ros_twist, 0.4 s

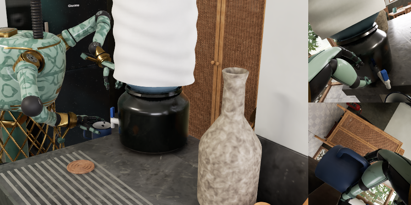R 331 -99 2, 94 4 -33, -3 100 3, 73, tips 13 -7 104, 18 79 106, 3 80 106. L 377 -63 172, 9 -48 -87, -92 30 -26, 29, tips 13 -18 105, 17 -60 106, 4 -61 105. Camera 784 -1769 735, -13 93 -34, 99 14 1

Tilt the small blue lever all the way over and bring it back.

right_twist: {linear: {x: -0.069, y: -0.063, z: 0.085}, angular: {x: 0.02, y: -0.02, z: 0.48}}
right_gripper: {position: 0.058}
right_thumb: {thumb_x: 0.000, thumb_y: 0.000, thumb_z: 0.000}
right_index: {index_x: 0.000, index_y: 0.000, index_z: 0.000}
right_middle: {middle_x: 0.000, middle_y: 0.000, middle_z: 0.000}
left_twist: {linear: {x: -0.011, y: 0.046, z: 0.045}, angular: {x: 0.00, y: 0.00, z: -0.02}}
left_gripper: {position: 0.030}
left_thumb: {thumb_x: 0.000, thumb_y: 0.000, thumb_z: 0.000}
left_index: {index_x: 0.000, index_y: 0.000, index_z: 0.000}
left_middle: {middle_x: 0.000, middle_y: 0.000, middle_z: 0.000}
